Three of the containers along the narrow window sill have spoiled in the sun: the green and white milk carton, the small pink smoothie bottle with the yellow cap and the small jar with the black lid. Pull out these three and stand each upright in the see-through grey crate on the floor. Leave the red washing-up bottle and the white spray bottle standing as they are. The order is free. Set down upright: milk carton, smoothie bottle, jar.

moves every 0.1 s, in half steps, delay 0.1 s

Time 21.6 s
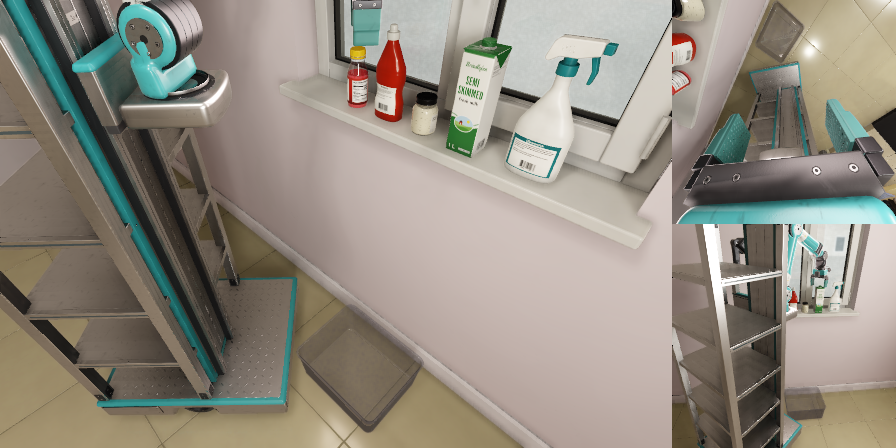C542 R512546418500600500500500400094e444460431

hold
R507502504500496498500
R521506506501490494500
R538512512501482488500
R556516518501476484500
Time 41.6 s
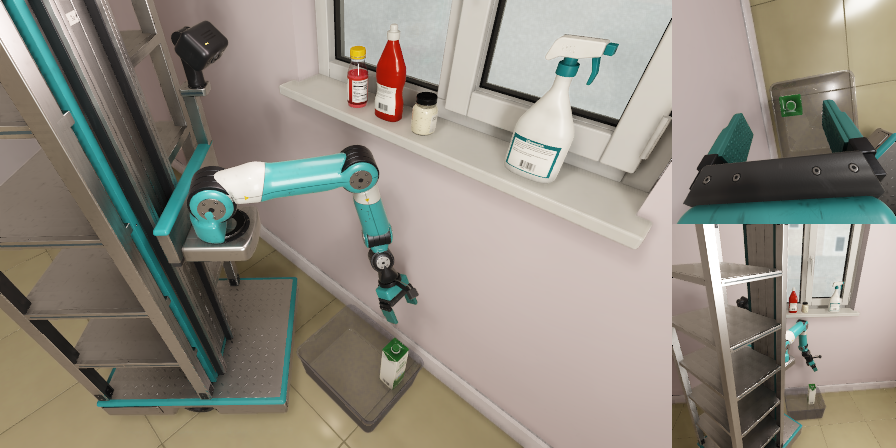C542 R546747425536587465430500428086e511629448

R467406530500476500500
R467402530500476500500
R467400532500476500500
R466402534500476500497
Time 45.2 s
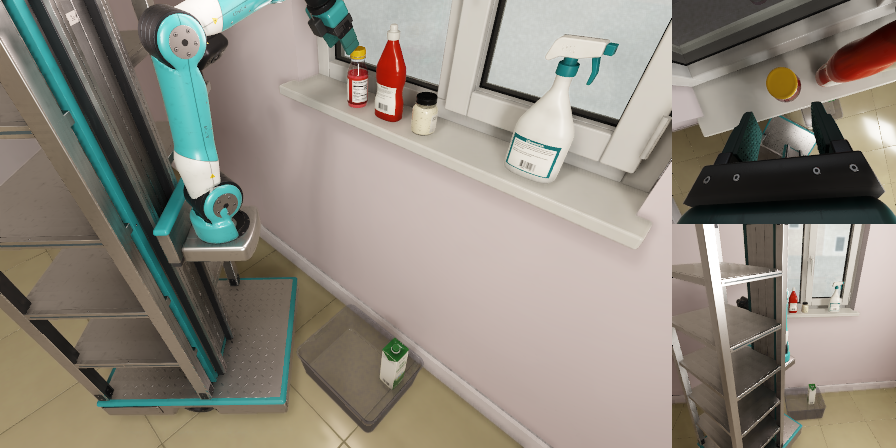C542 R504575502540587530560500420062e427550437

R500500500
hold
R502502500
R509512504
R519524508
R528534514
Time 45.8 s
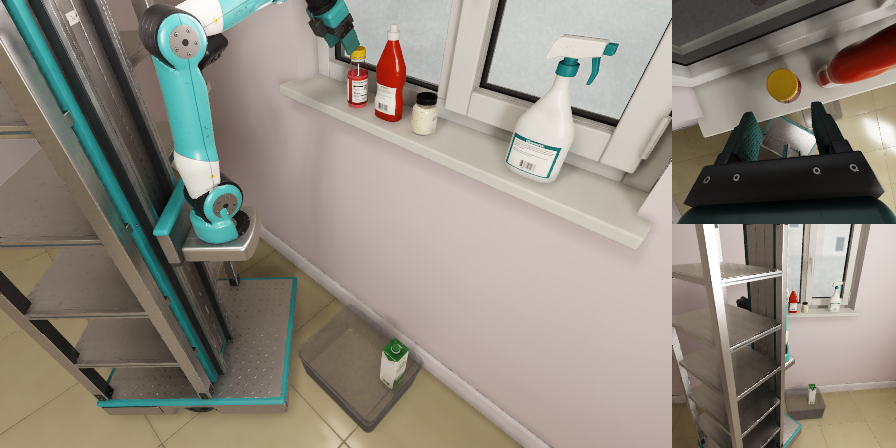C542 R505576502540587530561500420062e427550437

R531538519500500500497
R532534523
R530528523500500500497
R526522520
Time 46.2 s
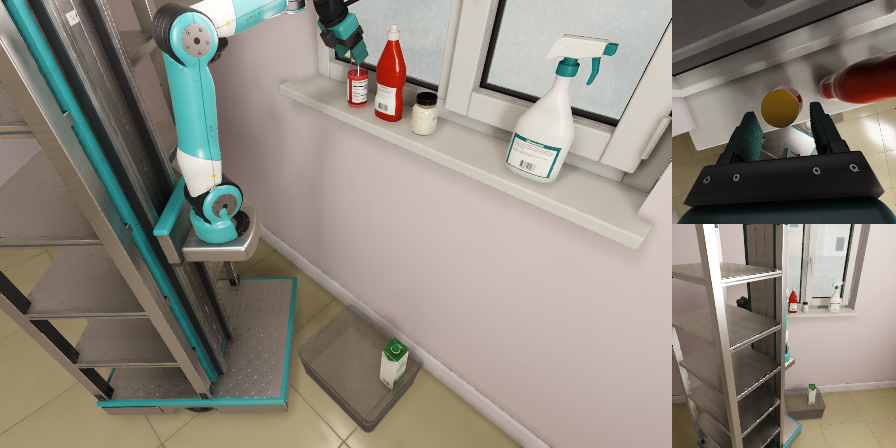C542 R511584506540587530561500421059e432550441

R519516516
R512508511
hold
R500500500
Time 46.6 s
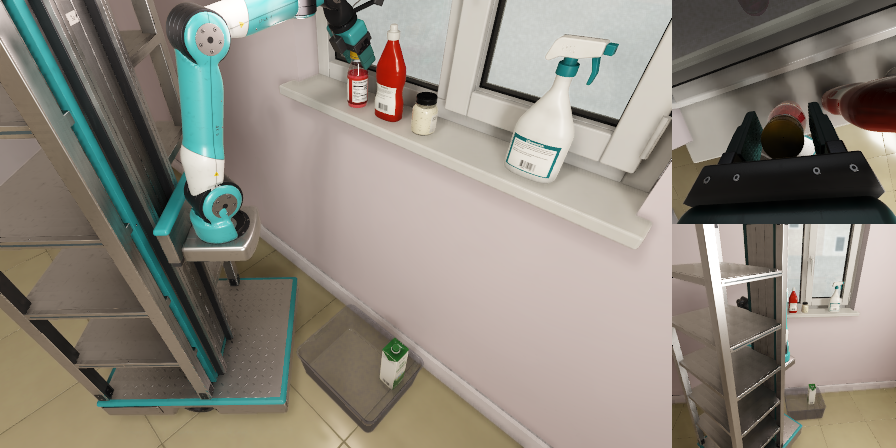C542 R516587509540587530561500420056e436551445

R500500500500500500497
R500500500
R500500500500500500497
hold
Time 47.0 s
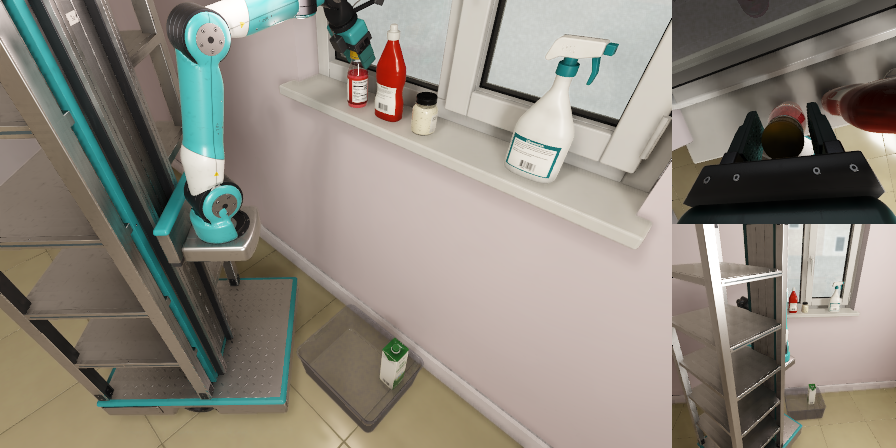C542 R516587509540587530561500420053e436551445

R500500500500500500497
hold
R500500500500500500497
hold
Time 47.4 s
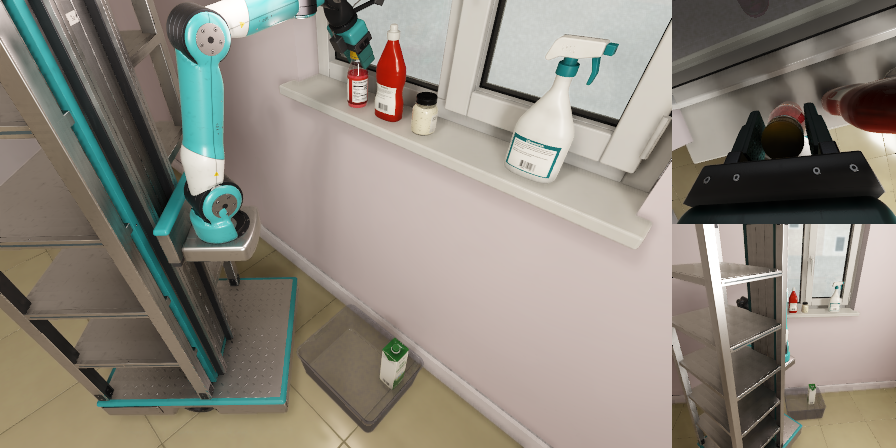C542 R516587509540587530561500420047e436551445

R500500500500500500497
hold
R500500500500500500497
hold
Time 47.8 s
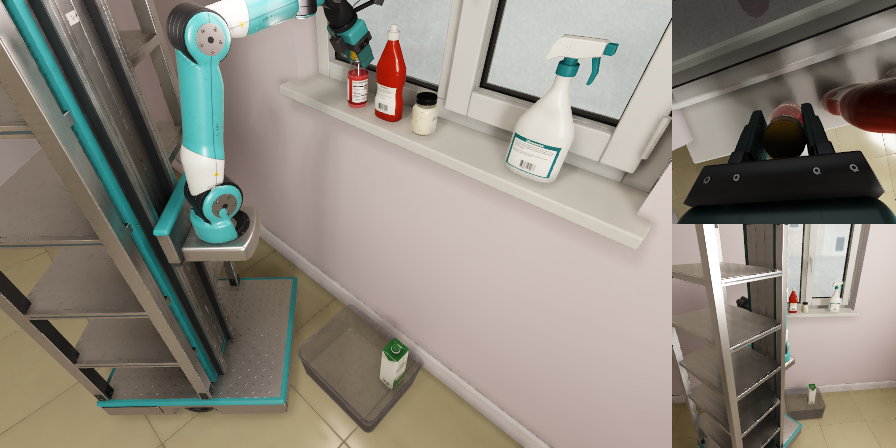C542 R516587509540587530561500420041e436551445

hold
hold
R495484493
R488466481500502500500
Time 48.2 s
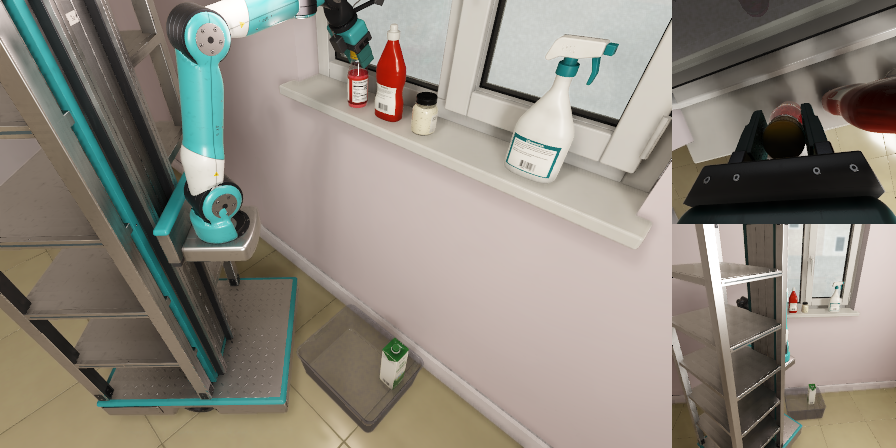C542 R516587509539587530561500420040e436551445

R477462456500508498497
R468468428500516498500
R468478408500520500500
R475490397500524500500
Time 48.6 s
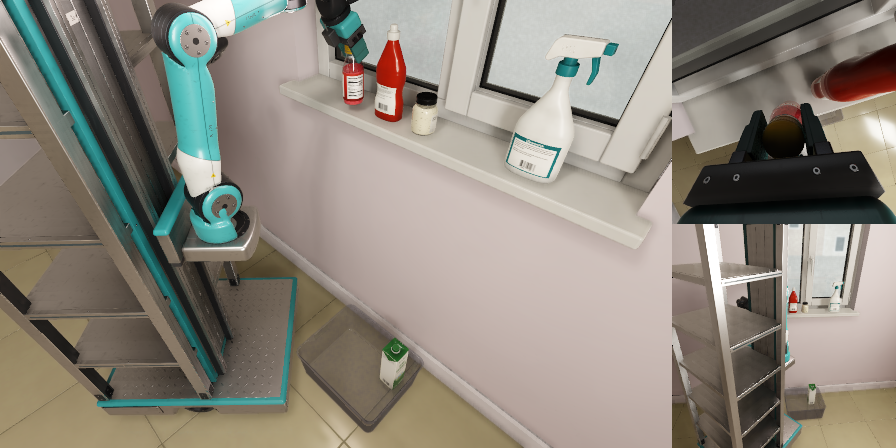C542 R511581500542586528556500417040e430550439

R486514393500528500500
R498540402500530502500
R511566410500530502500
R516580424500528500500
